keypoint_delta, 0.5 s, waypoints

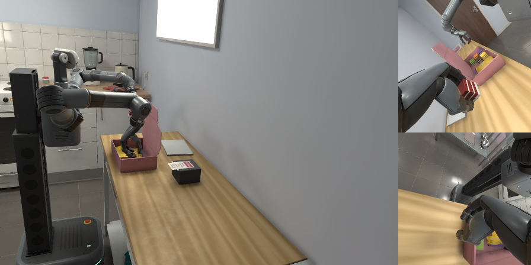R -252 532 1214, 37 93 7, -93 36 8, 26, tips 17 25 123, 25 68 124, 6 68 124, -15 69 121. L -374 489 1743, 22 97 -14, -39 21 90, 38, tips 17 -18 123, 26 -72 124, 6 -73 124, -13 -41 61. Base. Camera 1478, 3 32 95, 100 -9 0

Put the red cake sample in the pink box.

R500500500496502500505499500t500500500i500500500m500499500r500500500 L533500302505496485494502511t500496499i500501500m500502499r500500500 B500500500
